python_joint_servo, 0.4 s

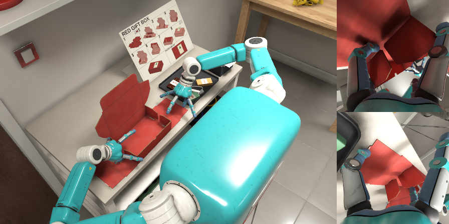R joints 50 69 -59 117 94 -60 -40, 386 -209 923, -1 48 -88, -3 88 48, 125, tips 0 -65 122, 98 0 107, 0 73 123, -98 0 106. L joints 44 53 -53 111 -88 51 52, 405 100 925, 2 -73 -69, 100 3 0, 126, tips 0 94 109, 45 0 123, 0 -84 118, -84 0 117. Torso joints 481. Base. Camera -148 447 1901, 43 -48 -76, -76 -65 -2
right.servo_j([0.865, 1.197, -1.026, 2.041, 1.642, -1.053, -0.706])
right.gripper.move(0.125)
right.move_thumb(0.000, -0.065, 0.122)
right.move_index(0.098, 0.000, 0.107)
right.move_middle(0.000, 0.073, 0.123)
right.move_ring(-0.098, 0.000, 0.106)
left.servo_j([0.771, 0.926, -0.934, 1.938, -1.529, 0.898, 0.913])
left.gripper.move(0.126)
left.move_thumb(0.000, 0.094, 0.109)
left.move_index(0.045, 0.000, 0.123)
left.move_middle(0.000, -0.084, 0.118)
left.move_ring(-0.084, 0.000, 0.117)
torso.move(0.481)
base.move(0.000, 0.000, 0.000)

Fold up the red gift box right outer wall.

right.servo_j([0.851, 1.190, -1.021, 2.034, 1.663, -1.032, -0.726])
right.gripper.move(0.106)
right.move_thumb(0.000, -0.037, 0.126)
left.servo_j([0.766, 0.917, -0.940, 1.929, -1.543, 0.886, 0.916])
left.move_thumb(-0.001, 0.092, 0.111)
left.move_index(0.063, 0.000, 0.121)
left.move_middle(0.000, -0.075, 0.123)
